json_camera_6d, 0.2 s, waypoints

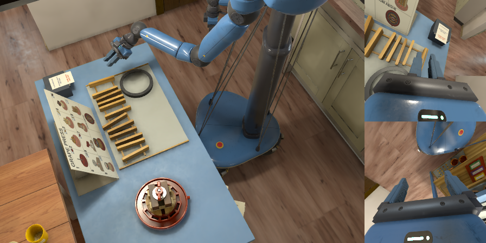R 157 -481 1984, 2 51 86, -7 86 -51, 94. L -353 -286 1780, -70 58 42, -55 -81 19, 21. Base. Camera 2355, -2 -51 -86
{"right": {"position": [0.157, -0.481, 1.984], "rotation": [0.997, 0.052, -0.052, -0.071, 0.860, -0.506], "gripper": 0.094}, "left": {"position": [-0.353, -0.286, 1.780], "rotation": [-0.447, 0.097, -0.889, -0.554, -0.811, 0.190], "gripper": 0.021}, "base": [0.000, 0.000, 0.000]}

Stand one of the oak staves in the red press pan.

{"right": {"position": [0.157, -0.481, 1.984], "rotation": [0.997, 0.052, -0.052, -0.071, 0.859, -0.506], "gripper": 0.094}, "left": {"position": [-0.365, -0.304, 1.798], "rotation": [-0.546, -0.219, -0.809, -0.377, -0.798, 0.470], "gripper": 0.021}, "base": [0.001, 0.000, -0.001]}
